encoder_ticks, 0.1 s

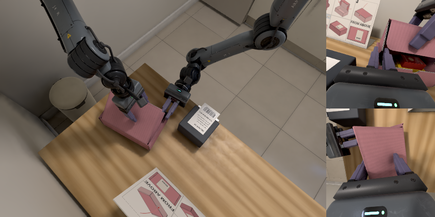R joints 54 27 -81 88 -64 -20 -124, 431 -38 919, -1 31 -95, 99 -11 -5, 70. L joints -1 8 -74 60 72 11 -143, 392 48 876, 100 -9 0, -9 -100 3, 16. Torso joints 583. Base. Camera 658 149 1595, -37 -15 -92, -44 90 3
2659,2352,1125,3050,1318,1819,634,70,2041,2133,1208,2731,2868,2175,425,16,583,0,0,2048

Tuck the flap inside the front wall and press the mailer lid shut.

2651,2358,1122,3058,1336,1805,630,69,1967,2179,1244,2828,2859,2217,426,16,583,0,0,2048
